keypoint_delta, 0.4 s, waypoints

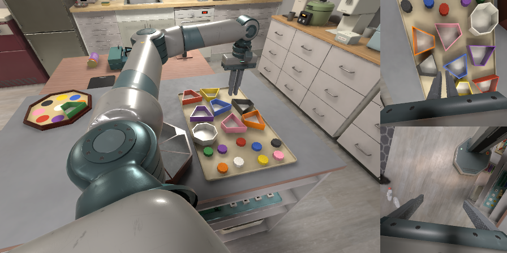R 524 242 -251, 0 100 0, -47 0 88, 128. L 191 439 673, -1 100 -1, -98 -1 -19, 12. Base. Head 62 44. Camera 536, 0 70 72, 100 0 0

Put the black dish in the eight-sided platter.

R500500499501501501501500501 L597517507503499498501499506 B500500500
